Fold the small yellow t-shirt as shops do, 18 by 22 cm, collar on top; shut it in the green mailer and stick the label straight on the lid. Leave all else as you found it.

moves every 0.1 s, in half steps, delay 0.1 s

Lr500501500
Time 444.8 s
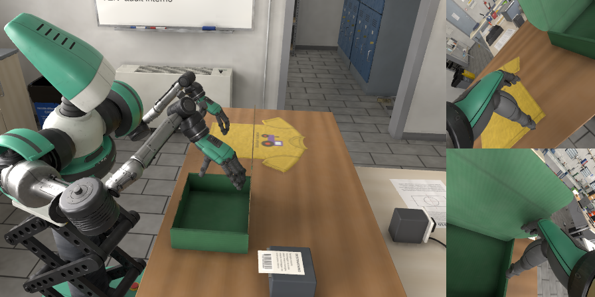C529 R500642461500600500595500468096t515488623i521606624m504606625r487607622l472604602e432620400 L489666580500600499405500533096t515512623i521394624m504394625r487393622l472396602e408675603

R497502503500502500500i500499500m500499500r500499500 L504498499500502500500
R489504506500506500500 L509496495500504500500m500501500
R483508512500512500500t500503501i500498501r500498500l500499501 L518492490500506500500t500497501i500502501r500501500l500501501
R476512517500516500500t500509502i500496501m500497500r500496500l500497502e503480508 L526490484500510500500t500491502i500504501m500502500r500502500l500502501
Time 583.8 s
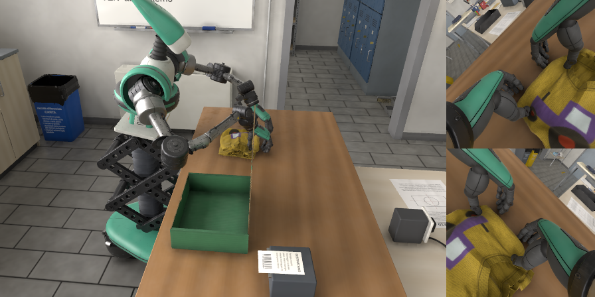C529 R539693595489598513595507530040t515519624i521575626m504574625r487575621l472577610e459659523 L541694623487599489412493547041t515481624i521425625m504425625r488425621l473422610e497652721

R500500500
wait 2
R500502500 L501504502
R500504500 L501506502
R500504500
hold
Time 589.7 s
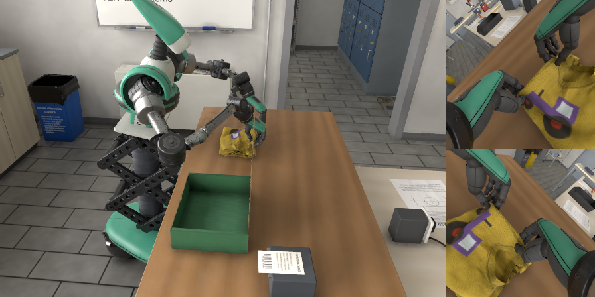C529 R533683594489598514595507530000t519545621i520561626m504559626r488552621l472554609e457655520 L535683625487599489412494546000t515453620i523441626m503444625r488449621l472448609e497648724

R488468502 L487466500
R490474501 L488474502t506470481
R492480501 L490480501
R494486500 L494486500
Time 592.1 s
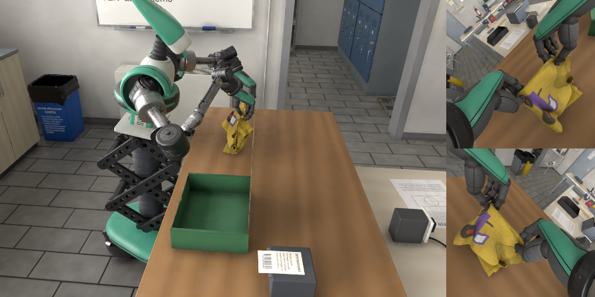C529 R521654595495599513596501530000t519544621i520561626m504559626r488552621l472554609e460645517 L523654626493599488411499546000t515453620i523442626m503444625r488450621l472448609e500635724

R495450510500500494500 L495448510498500494500
R498452511501500496500 L496452512498502494500
R501456515499498496500 L498456513501500496500
R502458518498500494500 L500458519501500496500
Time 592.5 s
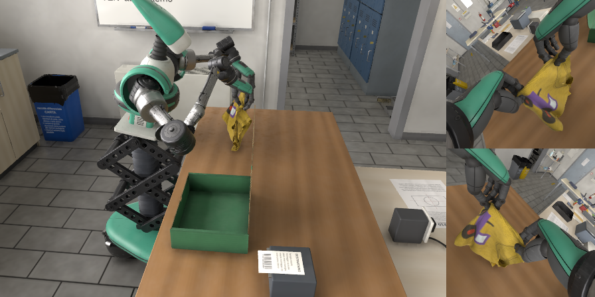C529 R520643597499599512595498530000t519545621i521561626m504559626r488552621l472554609e464642519 L522644628497599488412503547000t515453620i523442626m503444625r488450621l472448609e500631725

R504460524500500494500 L504458524501500496500
R507460532500500494500 L507460533500500494500
R509464537500500494500 L509464537498500494500
R511468537 L509470537499500496500
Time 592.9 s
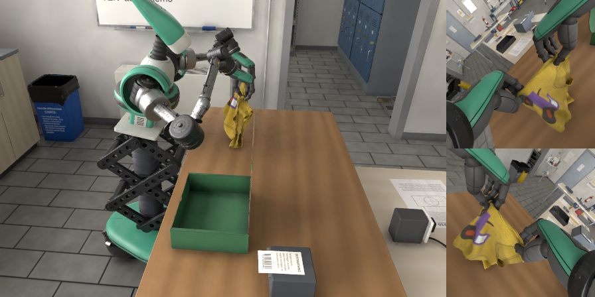C529 R521635602503599512595494530000t519545621i521561626m504559626r488552621l472554609e472639524 L523635633501599488412506547000t515453620i523442626m503444625r488450621l472448609e499628727

R511474532501500496500 L507474533501500496500
R509482525 L507480527
R504486518501500496500 L504486518
R503492509t498511496 L503492509
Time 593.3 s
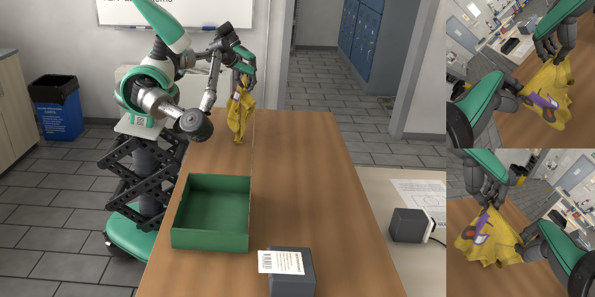C529 R523630609505599512595492530000t519545621i521561626m504559626r488552621l472554609e479636530 L525630640504599488412509547000t515453620i523442626m503444625r488450621l472448609e496627732

hold
hold
L500500500
hold
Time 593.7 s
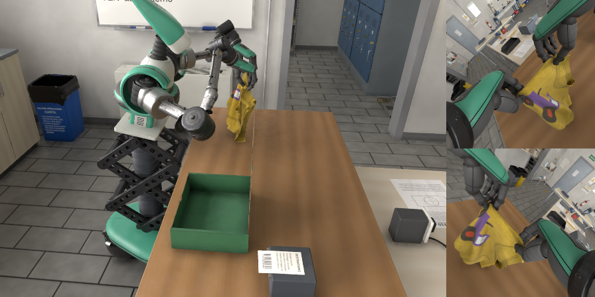C529 R524629610506599512595490530000t519544621i521561627m504559626r488552621l472554609e480635531 L526629641504599488412509547000t515453620i523442626m503444625r488450621l472448609e496627732

hold
hold
hold
hold
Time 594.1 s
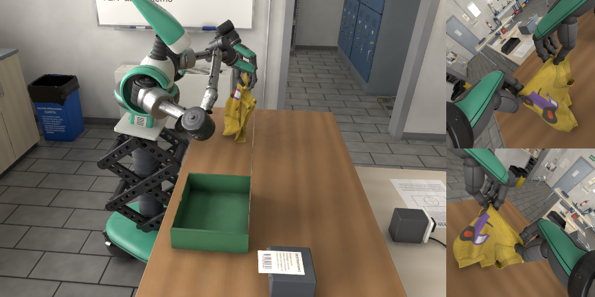C529 R524629610506599512595490530000t519544621i521561627m504559626r488552621l472554609e480635531 L526629641504599488412509547000t515453620i523442626m503444625r488450621l472448609e496627732

hold
hold
hold
hold
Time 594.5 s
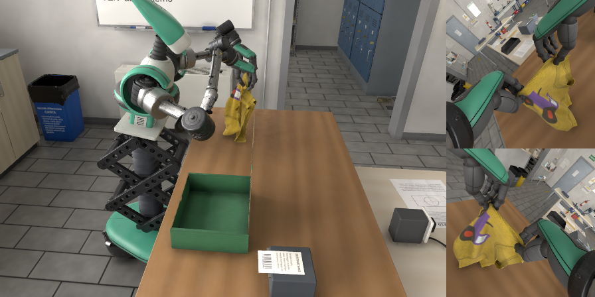C529 R524629610506599512595490530000t519544621i521561627m504559626r488552621l472554609e480635531 L526629641504599488412509547000t515453620i523442626m503444625r488450621l472448609e496627732

hold
hold
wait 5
R500490500 L500492500499500498500
R502482499499500498500 L502482499499500496500
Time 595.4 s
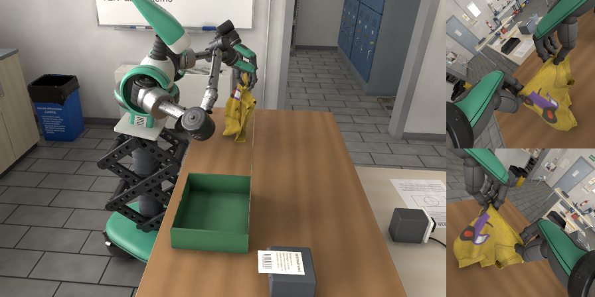C529 R524629610506599512595490530000t519544621i521561627m504559626r488552621l472554609e480635531 L526629641504599488412509547000t515453620i523442626m503444625r488450621l472448609e496627732

R504470499499500496500 L503470501499500496500
R504464499499500496500 L504462501499500496500
R506452500500500494500 L506452500500500494500
R506446500499500492500 L506446500499500492500e505470490
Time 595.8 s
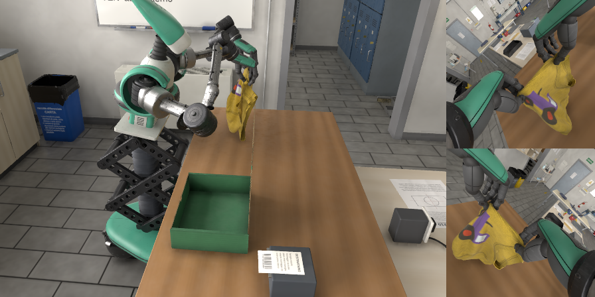C529 R525622610508599511595489530000t519544621i521561627m504559626r488552621l472554609e482632532 L527623641507599487412512547000t515453620i523442626m503444625r488450621l472448609e497625731

R508442499499500492500e503456503 L506442500499500492500e505466490
R508442499499500492500e497446497 L506442500499500492500
R508442499499500492500e497452499 L506442500499500492500
R508444497501500491500e506468511 L506444498499500492500
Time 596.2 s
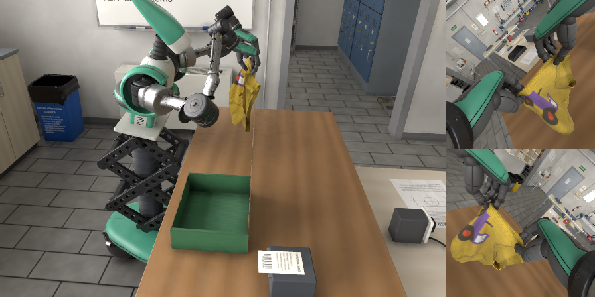C529 R527611610514598510594483530000t519544621i521561627m504559626r488552621l472554609e483624533 L529611641513598487413517547000t515453620i523441626m503444625r488450621l472448609e498618729

R506450500500500494500e506472511 L506450500500500494500
R506458500500500494500e506478511 L506458500498500494500
R504466499 L503466501499500496500
R502478499501500496500 L501476502499500496500
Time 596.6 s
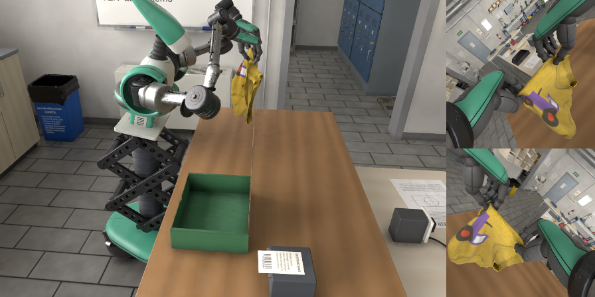C529 R528601610519598510593479530000t519544621i521561627m504559626r488552621l472554609e484617535 L530601641517598486414521546000t515452620i523441626m503444625r488450621l472448609e499613726

R500486500 L500486500
hold
hold
L500500500
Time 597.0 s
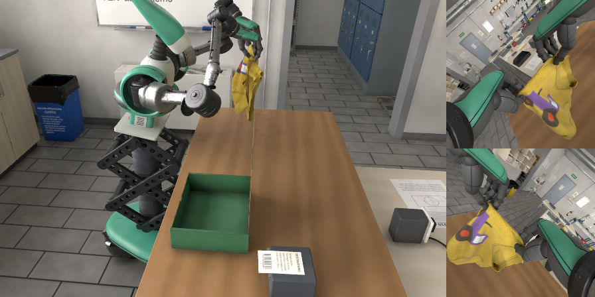C529 R529599610520597510593478530000t519544621i521561627m504559626r488552621l472554609e484616536 L531599641518597486414522546000t515452620i523441626m503444625r488450621l472448609e499612725

hold
hold
hold
hold
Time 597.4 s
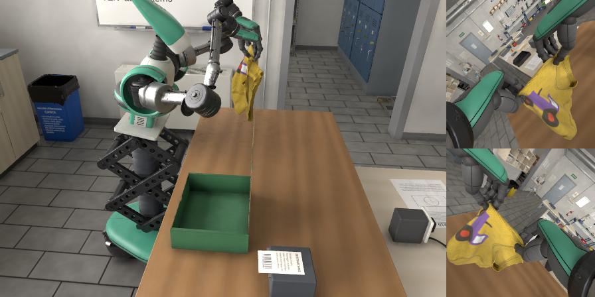C529 R529599610520597510593478530000t519544621i521561627m504559626r488552621l472554609e484616536 L531599641518597486414523546000t515452620i523441626m503444625r488450621l472448609e499612725

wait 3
B500498500
B499494500
B498489500
B497483500
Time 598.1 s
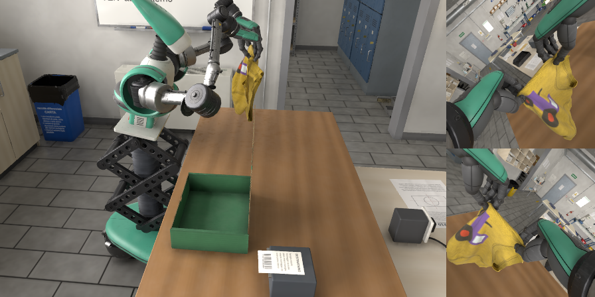C529 R528599609520597510593478530000t519544621i521561627m504559626r488552621l472554609e484616535 L531599640518597485414523546000t515452620i523441626m503444625r488450621l472448609e499612724

B496477499
B495471499
B495466500
B494461500
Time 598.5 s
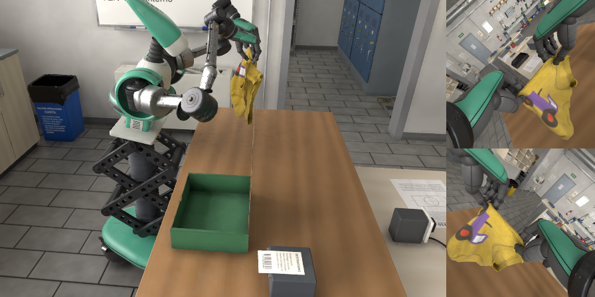C529 R526599598520597510593478530000t519544621i521561627m504559626r488552621l472554609e481616526 L528599630518597485414523546000t515452620i523441626m503444625r488450621l472448609e496612715

B493456499
B492452499
B492448499
B492445499
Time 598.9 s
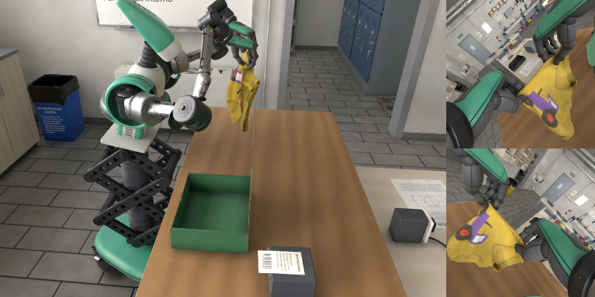C529 R521599580520597510593478530000t519544621i521561627m504559626r488552621l472554609e477616509 L523599611518597486414523547000t515452620i523441626m503444625r488450621l472448609e492612698

B491442499
B491440500
B490438499
B490436499
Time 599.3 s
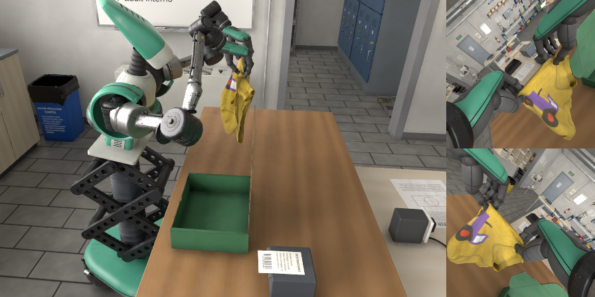C529 R515599556520597510593478530000t519544621i521561627m504559626r488552621l472554609e471616486 L517599587518597486415523547000t515452620i523441626m503444625r488450621l472448609e487612675

B489435499
B490435499
B490436499
B490437499
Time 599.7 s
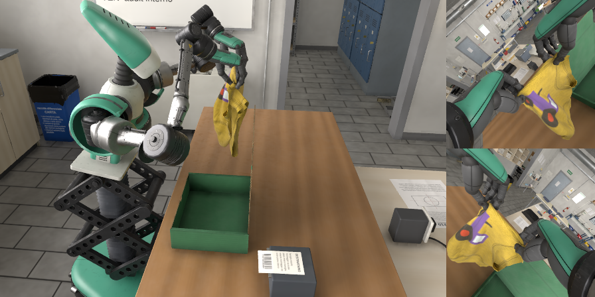C529 R508599529520597510593478530000t519544621i521561627m504559626r488552621l472554609e464616459 L510599560518597486415523547000t515452620i523441626m503444625r488450621l472448609e480612648

B490439499
B491441499
B491443499
B491446499
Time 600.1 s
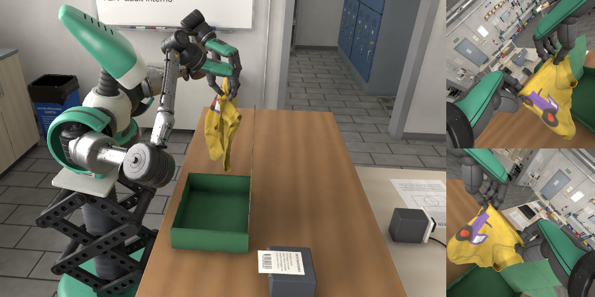C529 R501599504520597510593478529000t519544621i521561627m504559626r488552621l472554609e457616434 L504599535518597486415523547000t515452620i523441626m503444625r488450621l472448609e474612623

B492450499
B493454500
B494458500
B494462499
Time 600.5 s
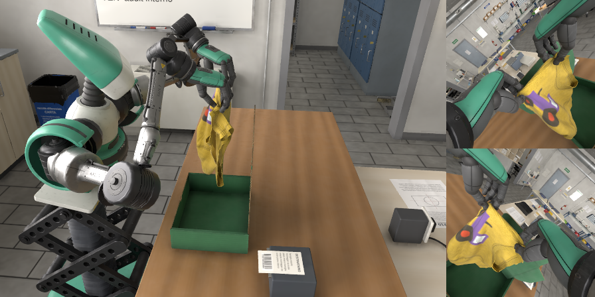C529 R496599484520597510593478529000t519544621i521561627m504559626r488552621l472554609e451616413 L499599515518597486415522547000t515452620i523441626m503444625r488450621l472448609e469612602

B495468499
B496473500
L499498504500500500500 B497479500
B497484500
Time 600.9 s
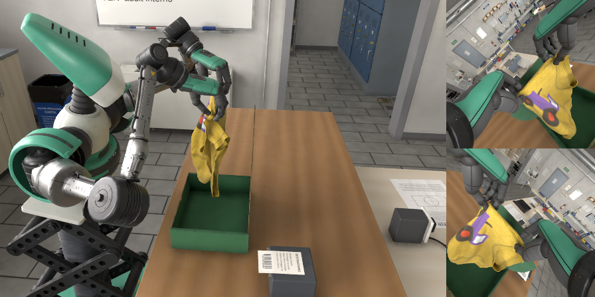C529 R493599471520597510593477529000t519544621i521561627m504559626r488552621l472554609e448616400 L495599502518597486415522548000t515452620i523441626m503444625r488450621l472448609e465612588

B498491500
hold
L499500504
hold
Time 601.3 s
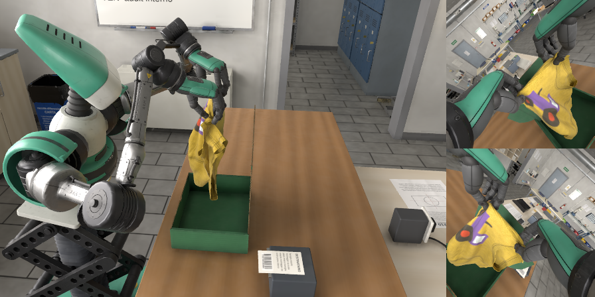C529 R492599468520597510593477529000t519544621i521561627m504559626r488552621l472554609e446616395 L494599499518597486415522548000t515452620i523441626m503444625r488450621l472448609e464612584

hold
hold
hold
hold
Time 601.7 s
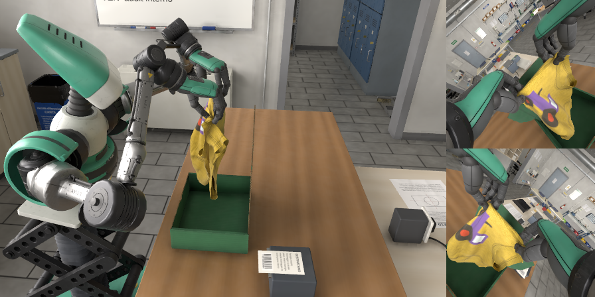C529 R492599468520597510593478529000t519544621i521561627m504559626r488552621l472554609e447616395 L494599499518597486415522548000t515452620i523441626m503444625r488450621l472448609e464612584

hold
hold
hold
hold
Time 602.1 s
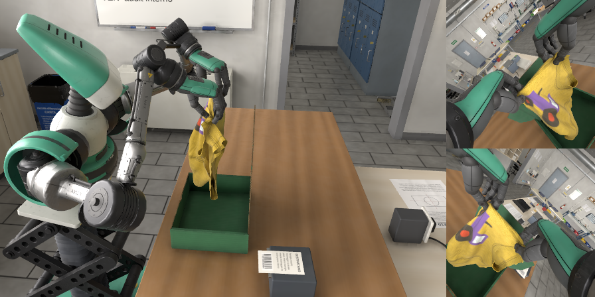C529 R492599468520597510593478529000t519544621i521561627m504559626r488552621l472554609e447616395 L495599499518597486415522548000t515452620i523441626m503444625r488450621l472448609e464612584

hold
hold
hold
hold
